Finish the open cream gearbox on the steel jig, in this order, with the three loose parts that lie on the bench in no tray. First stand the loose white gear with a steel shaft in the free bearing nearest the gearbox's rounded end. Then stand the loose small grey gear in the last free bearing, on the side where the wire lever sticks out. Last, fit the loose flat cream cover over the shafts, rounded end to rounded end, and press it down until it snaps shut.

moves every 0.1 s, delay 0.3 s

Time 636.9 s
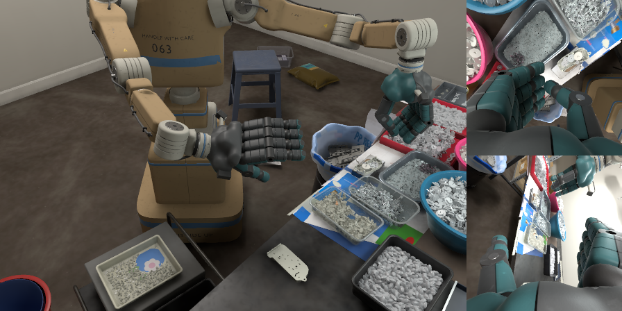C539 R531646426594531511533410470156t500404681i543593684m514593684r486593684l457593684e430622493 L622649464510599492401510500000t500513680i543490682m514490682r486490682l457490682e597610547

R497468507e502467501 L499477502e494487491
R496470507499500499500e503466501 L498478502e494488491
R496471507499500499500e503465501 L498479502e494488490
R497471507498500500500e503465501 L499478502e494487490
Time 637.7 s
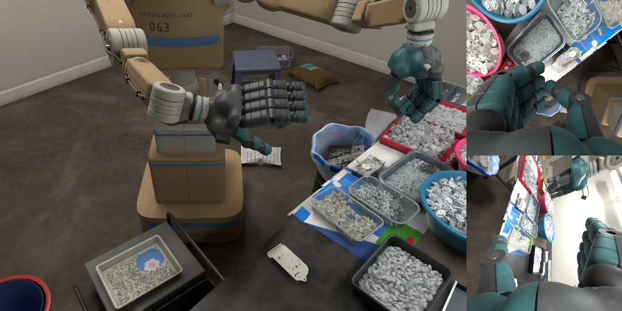C539 R531622426594531510533409474156t500404681i543593684m514593684r486593684l457593684e429601495 L622632464510599493401510500000t500513680i543490682m514490682r486490682l457490682e595595545

Re503487500
hold
hold
hold
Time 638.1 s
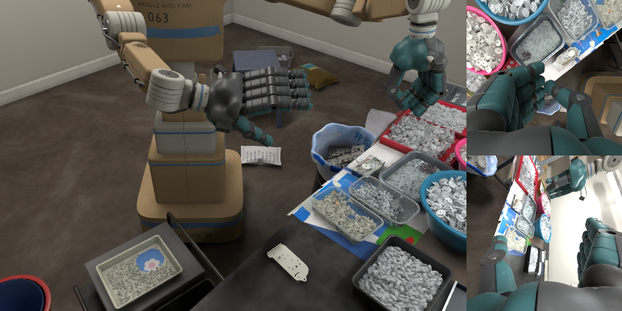C539 R531617426594531510533409474156t500404681i543593684m514593684r486593684l457593684e430590495 L622628464510599493401510500000t500513680i543490682m514490682r486490682l457490682e594590545

R487491502501502501500 L498497502501504499500t500505500i500495501m500495501r500495501l500495501
R477486496503504503500 L498499502501508499500t500510500i500490501m500490501r500490501l500490501
R467483489505507505500 L497500501501512499500t500515500i500485501m500485501r500485501l500485501
R461482486506508506500 L498501501502516499500t500518501i500483501m500483501r500483501l500483501
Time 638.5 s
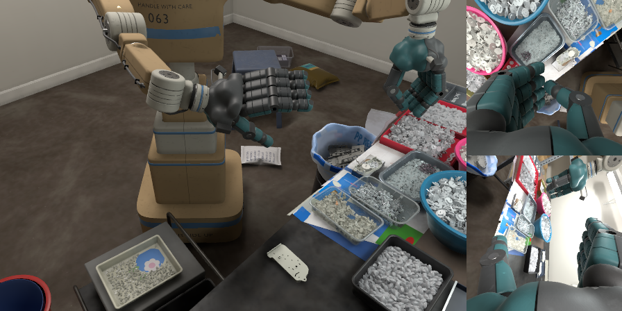C539 R531616426594532510533409474156t500404681i543593684m514593684r486593684l457593684e430590495 L622628464510599493401510501000t500513680i543490682m514490682r486490682l457490682e594590545

R456485485507509506500 L498502501502518500500t500520500i500482500m500482500r500482500l500482500
R454488484507511506500 L498502501502518500500t500521500i500482500m500482500r500482500l500482500
R452492485507512507500 L498501502502518499500t500521500i500482500m500482500r500482500l500482500
R452495487507512507500 L498501501502517499500t500521500i500482500m500482500r500482500l500482500
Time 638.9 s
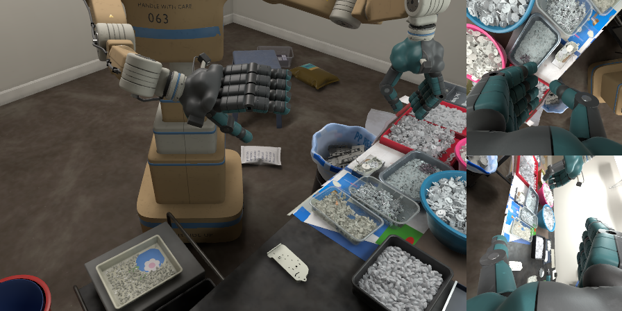C539 R516610419592539502537415463156t500404681i543593684m514593684r486593684l457593684e422598494 L622629464510599493403511522028t500527680i543473684m514473684r486473684l457473684e593591545

R451498488507513506500 L498501501502517499500t500521500i500481500m500481500r500481500l500481500
R451501490507513506500 L497502501502518499500t500517500i500486500m500486500r500486500l500486500
R451504492507513506500 L497502501502518499500i500491500m500491500r500491500l500491500
R451506494507514506500 L498502501502518499500
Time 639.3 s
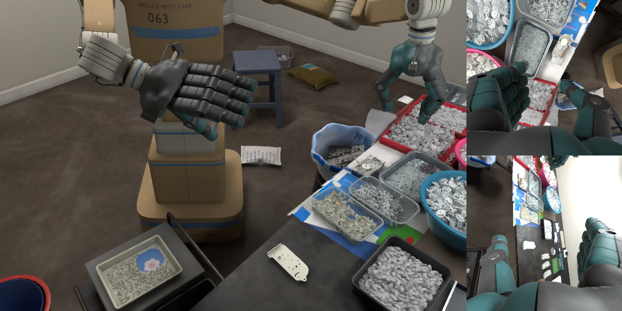C539 R495608412587549489536424447156t500404681i543593684m514593684r486593684l457593684e412603492 L621631463509599494413510547072t500549681i543451684m514451684r486451684l457451684e593592544

R451508496506514506500 L498502501502517499500
R451510497506514506500 L497502501502517500500
R452512499506514505500 L497501501501518500500
R452514500506514505500 L497502501501518499500
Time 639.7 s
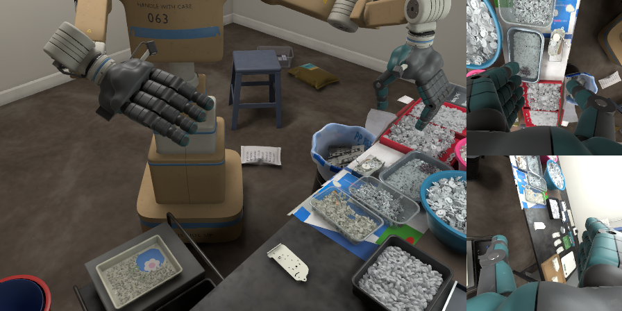C539 R477611408579557479531432434156t500404681i543593684m514593684r486593684l457593684e401609493 L621633463508600495427509568096t500562681i543440684m514440684r486440684l457440684e592593543

R452515502506514505500 L498502501502517499500
R452516504506514505500 L497503501502517500500
R453517506506514505500 L497503500502518500500
R454518508506513506500 L497503501502518500500
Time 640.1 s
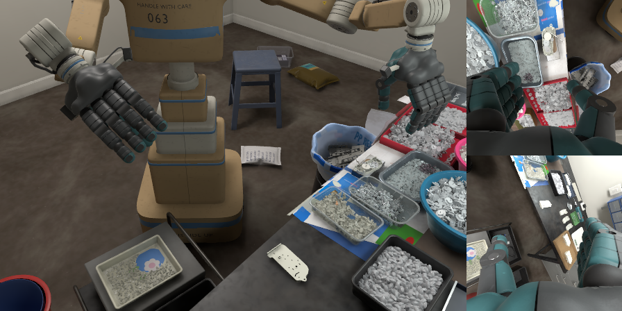C539 R453617407567566466518441421156t500404681i543593684m514593684r486593684l457593684e391616497 L620635463508600496451507587097t500563681i543440684m514440684r486440684l457440684e592594542

R455519510506513506500 L497502501502517500500
R456520512505513505500 L497502501501517499500
R456520514505513505500 L496503501501518500500
R456520515505512505500 L496504501502518500500
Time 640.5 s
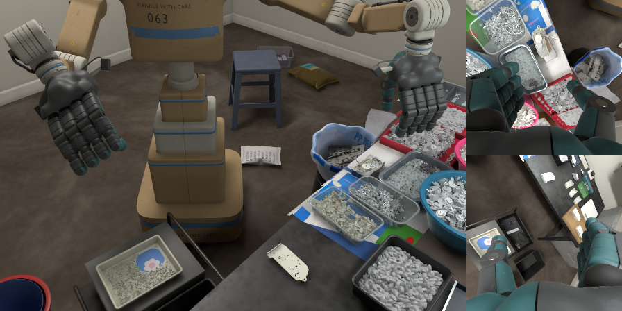C539 R432625409553574459504450414156t500404681i543593684m514593684r486593684l457593684e380622501 L619637462506600497477504597097t500563681i543440684m514440684r486440684l457440684e591595540

R457521516505512505500 L496504500502517500500
R458522518506512505500 L496504500502517500500
R460521519506512506500 L496503500502518500500
R463519520505510505500 L496503500502518500500
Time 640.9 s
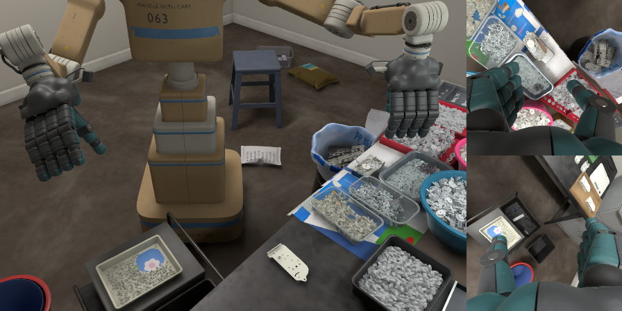C539 R413635415539580455490455411156t500404681i543593684m514593684r486593684l457593684e371629509 L618639462505600498504501600097t500563681i543440684m514440684r486440684l457440684e590596539

R470516517504508504500 L496504500501517501500
R479511513503506503500 L495505501501517501500
R489505507 L496505501502518500500
L495505500502518500500
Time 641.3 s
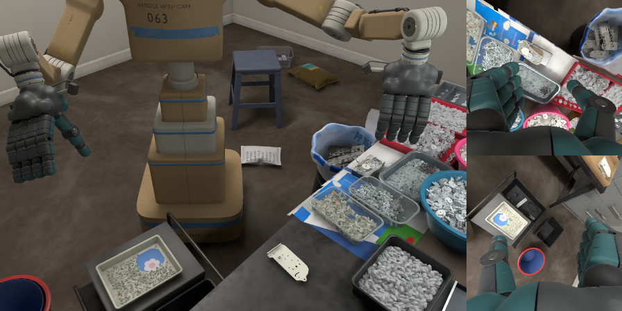C539 R396644423526586456477461411156t500404681i543593684m514593684r486593684l457593684e362634517 L617642461504600500532498595097t500563681i543440684m514440684r486440684l457440684e588598537

L494505499502518501500
L494505499502517501500
L494506500502517501500
L493507500502517502500
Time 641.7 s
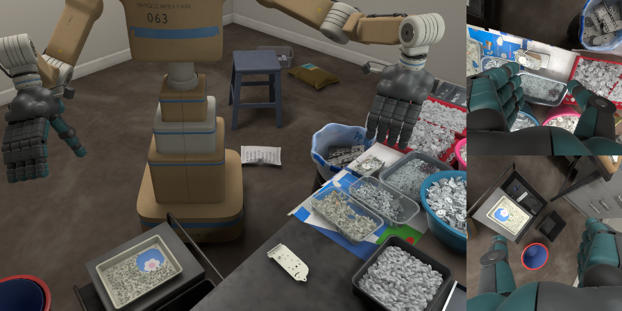C539 R392647426522587456475462411156t500404681i543593684m514593684r486593684l457593684e359635520 L615644461503600502554497584097t500563681i543440684m514440684r486440684l457440684e587600536

L492508500502518502500
L492508500502518502500
L491509500502517502500
L489510499502517502500
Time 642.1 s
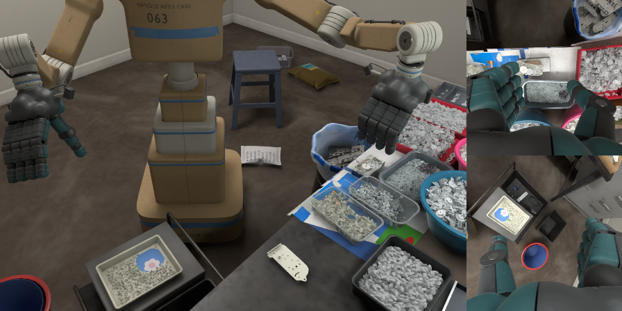C539 R392647425522587457475462411156t500404681i543593684m514593684r486593684l457593684e359635520 L613649460501600505577496564097t500563681i543440684m514440684r486440684l457440684e585602534

L487512498502517502500
L485514498503516503500
L484514499504512503500
L485513499503508502500
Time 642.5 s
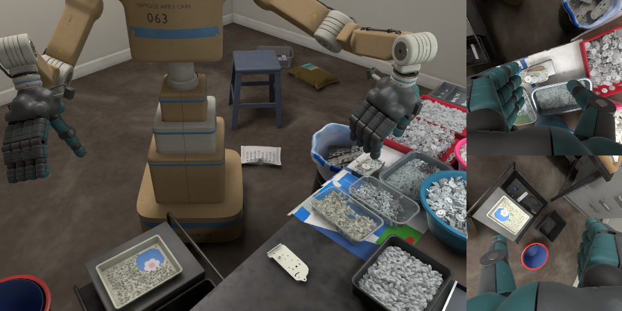C539 R392647425522587457475462411156t500404681i543593684m514593684r486593684l457593684e359635520 L609654459500600508591497541097t500563681i543440684m514440684r486440684l457440684e582604531

L491507500502504501500
hold
hold
hold
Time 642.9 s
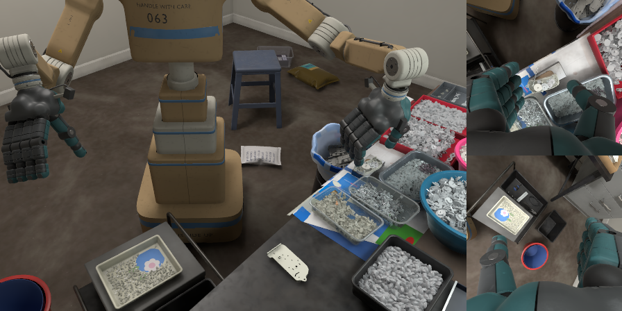C539 R392647425522587457475462411156t500404681i543593684m514593684r486593684l457593684e359635520 L603661458497599513597499525097t500563681i543440684m514440684r486440684l457440684e578608527

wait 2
R498498502
hold
R498498502
hold
L498498502
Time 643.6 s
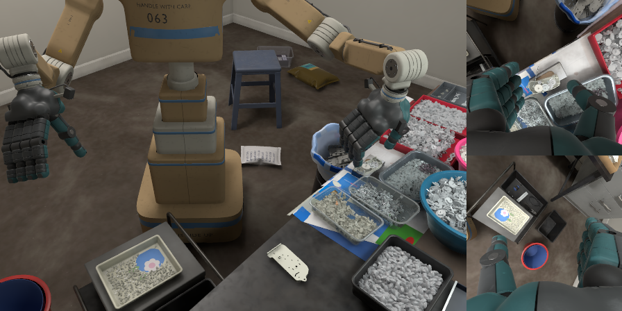C539 R392647425522587457475462411156t500404681i543593684m514593684r486593684l457593684e359635520 L603661458497599514597499525097t500563681i543440684m514440684r486440684l457440684e577608527

hold
hold
hold
hold
